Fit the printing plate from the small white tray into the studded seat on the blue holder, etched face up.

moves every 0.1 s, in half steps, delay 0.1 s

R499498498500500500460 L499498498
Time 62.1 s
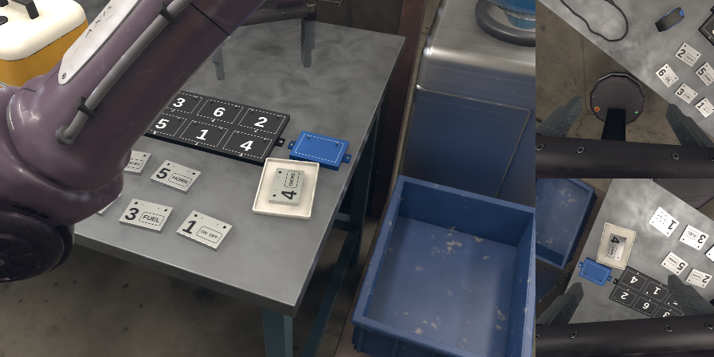C547 R493610406500600500402500480110e499528331 L379598399500600500598500520110e336510327

R499502498500494500460
R499508498499484502460
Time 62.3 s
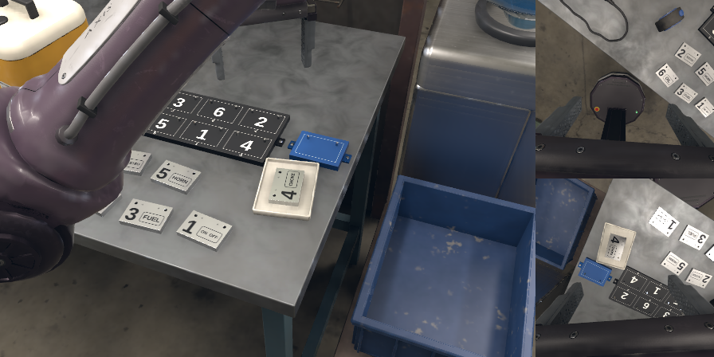C547 R493611406500600500402500479105e499528331 L379598399500600500598500520110e336510327

R501514498501474504460
R502518501501468504473
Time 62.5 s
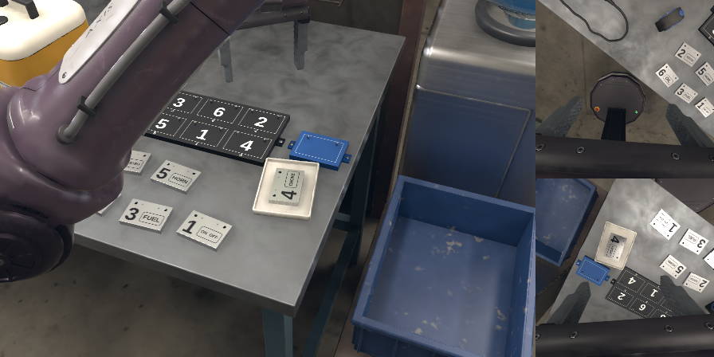C547 R493612406499600499404499472083e499528331 L379598399500600500598500520110e336510327

R501520502501464504500
R500520500499464504500
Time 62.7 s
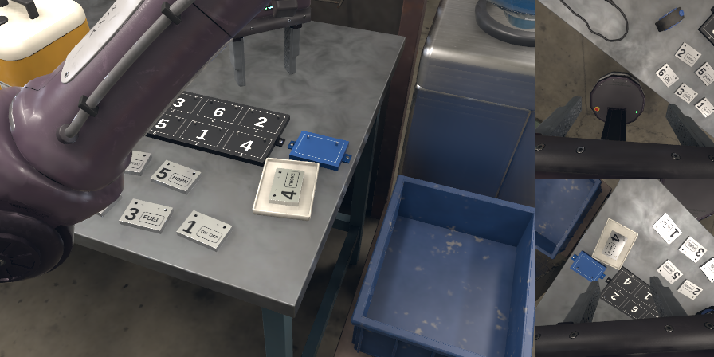C547 R493615406497600499410497457064e500529332 L379598399500600500598500520110e336510327

R500520500501462504500
R502520501501462504500
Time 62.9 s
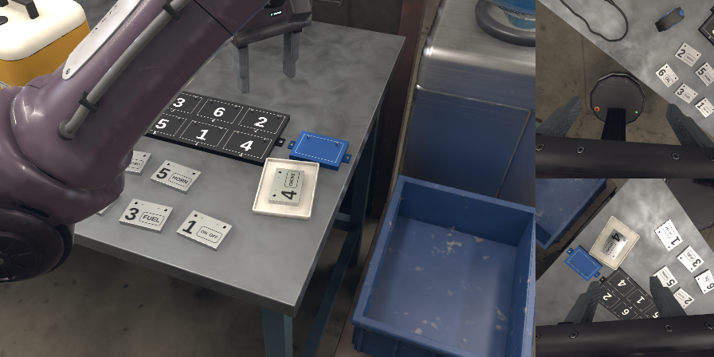C547 R493617407495600499415495447064e499529333 L379598399500600500598500520110e336510327

R502520501501464504500
R502520501501464504500
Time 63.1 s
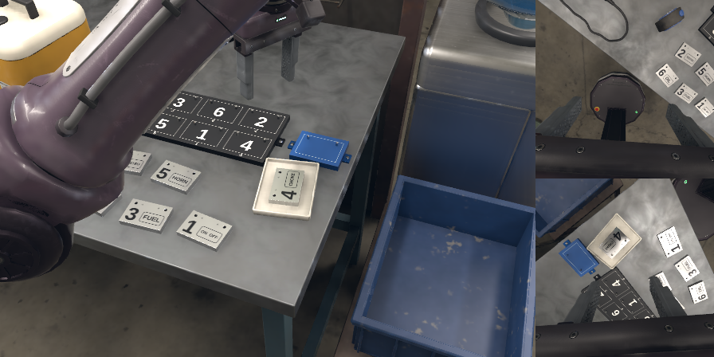C547 R494619407494600498424494436064e500530333 L379598399500600500598500520110e336510327

R502520501500462506500
R502520501498462506500
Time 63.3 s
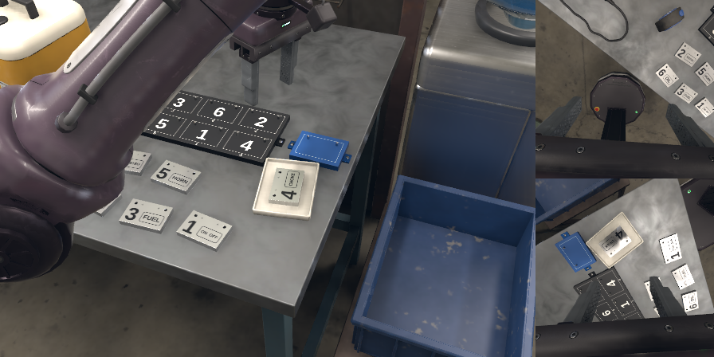C547 R494622407491600497437492423064e499530335 L379598399500600500598500520110e336510327

R502520501501464504500
R502522501501464504500
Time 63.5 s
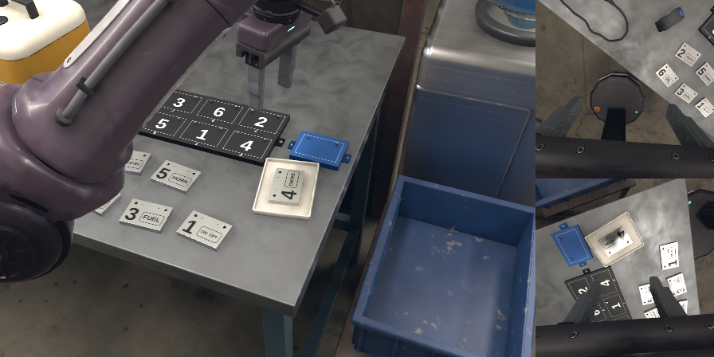C547 R495625408490599495449491415064e499530337 L379598399500600500598500520110e336510327

R501522498501462504500e488498524
R501520498501464504500
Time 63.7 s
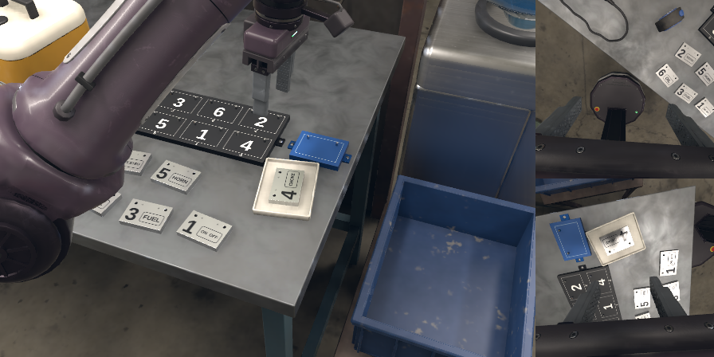C547 R495627408489599494458490410064e499530338 L379598399500600500598500520110e336510327

R502518501501464504500
R504518501501464504500
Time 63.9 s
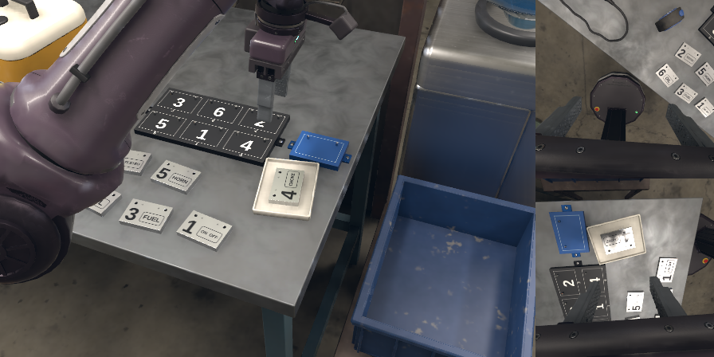C547 R495629408488599493472490405064e497530340 L379598399500600500598500520110e336510327

R502520501501462504500
R502522501501462504500
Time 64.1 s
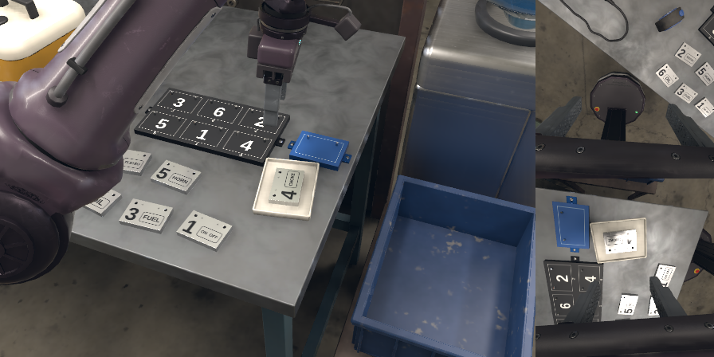C547 R496632409488599491486489402064e496530342 L379598399500600500598500520110e336510327

R502520499499464504500
R502520499499464504500
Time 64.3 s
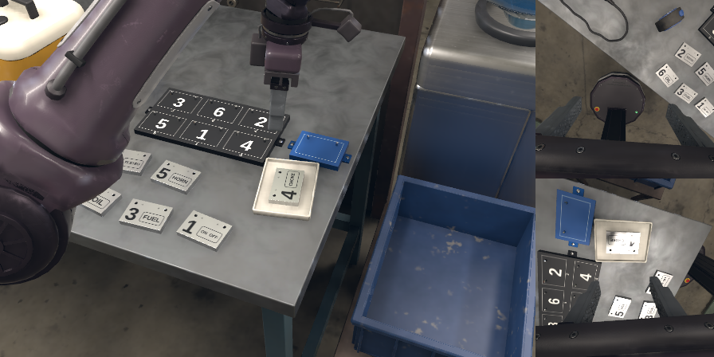C547 R496635409487599489501489401064e495530345 L379598399500600500598500520110e336510327

R502520501500462506500
R502520501500462506500
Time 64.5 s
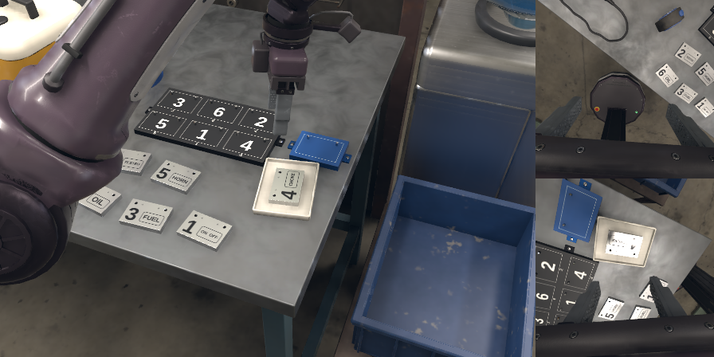C547 R496637409487598487515489402064e494530348 L379598399500600500598500520110e336510327

R502520499501464504500
R502520499501464504500e498516524
